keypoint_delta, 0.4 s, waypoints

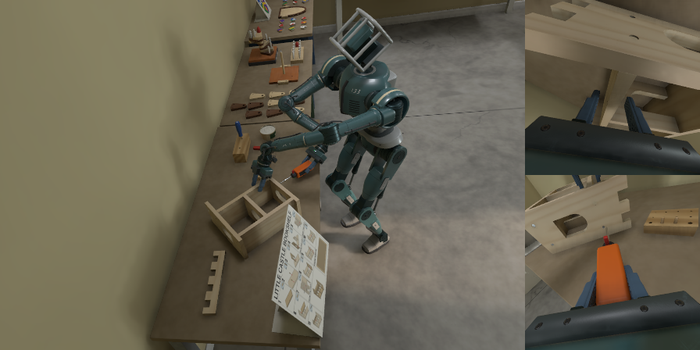R -6 1334 1426, -74 46 -49, -53 5 85, 42. L -246 1252 1254, -41 86 -30, 59 0 -81, 45. Base. Camera 1386, -12 68 72, 99 17 0

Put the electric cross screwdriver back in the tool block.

R490444488482511529515528521 L500451500501500499501500499 B500500500
